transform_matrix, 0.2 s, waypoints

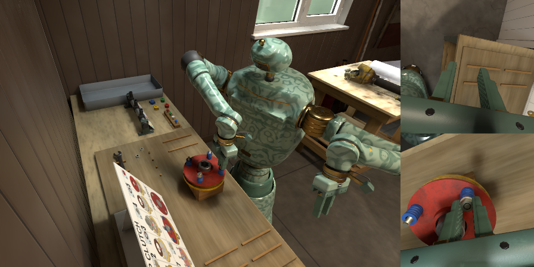R 424 44 172, 0 0 -100, 43 90 0, 16. L 399 413 220, 31 15 -94, 91 -35 24, 32. Base. Camera 988 414 832, -60 -52 -61, -69 72 5
right matrix: -0.905 0.426 0.004 0.424 0.426 0.905 0.001 0.044 -0.003 0.003 -1.000 0.172; gripper: 0.016
left matrix: 0.292 0.907 0.305 0.399 0.925 -0.349 0.153 0.413 0.245 0.237 -0.940 0.220; gripper: 0.032
base: 0.000 0.000 0.000

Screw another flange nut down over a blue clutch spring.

right matrix: -0.905 0.426 0.004 0.424 0.426 0.905 0.001 0.044 -0.003 0.002 -1.000 0.170; gripper: 0.028
left matrix: 0.292 0.907 0.305 0.400 0.925 -0.349 0.153 0.413 0.245 0.237 -0.940 0.220
